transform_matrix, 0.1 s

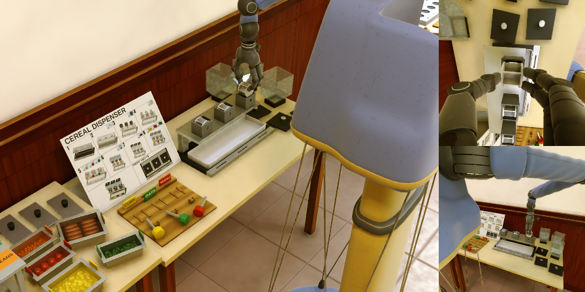R 695 -348 245, 3 -4 -100, -100 4 -4, 38, tips 0 -31 176, 15 29 178, -15 29 178. Base. Camera -559 1402 1522, 50 -62 -60, -78 -63 1
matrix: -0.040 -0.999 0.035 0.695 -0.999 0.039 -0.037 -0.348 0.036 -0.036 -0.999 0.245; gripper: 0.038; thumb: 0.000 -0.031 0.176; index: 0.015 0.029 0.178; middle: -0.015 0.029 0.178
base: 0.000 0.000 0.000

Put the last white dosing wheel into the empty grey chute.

matrix: -0.040 -0.999 0.036 0.695 -0.999 0.038 -0.037 -0.348 0.035 -0.037 -0.999 0.240; gripper: 0.023; thumb: 0.000 -0.017 0.172; index: 0.015 0.016 0.175; middle: -0.015 0.018 0.174
